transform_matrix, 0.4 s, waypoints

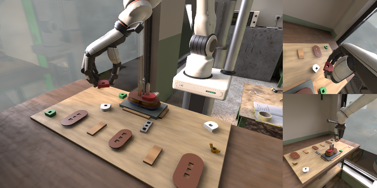R 611 -240 118, 1 -1 -100, 66 -75 1, 38, tips 21 39 176, 30 98 178, 6 98 178, -18 94 172, -39 97 156. Base. Camera 1054 184 380, -77 -44 -47, -51 86 1
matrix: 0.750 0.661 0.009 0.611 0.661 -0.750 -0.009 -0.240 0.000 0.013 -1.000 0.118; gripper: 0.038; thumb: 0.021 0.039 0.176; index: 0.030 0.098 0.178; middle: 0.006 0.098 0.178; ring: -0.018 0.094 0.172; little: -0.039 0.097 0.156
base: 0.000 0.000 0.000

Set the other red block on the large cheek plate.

matrix: 0.339 0.941 0.008 0.572 0.941 -0.339 0.003 -0.167 0.006 0.007 -1.000 0.177; gripper: 0.023; thumb: 0.022 0.051 0.173; index: 0.029 0.089 0.176; middle: 0.005 0.093 0.176; little: -0.039 0.097 0.155
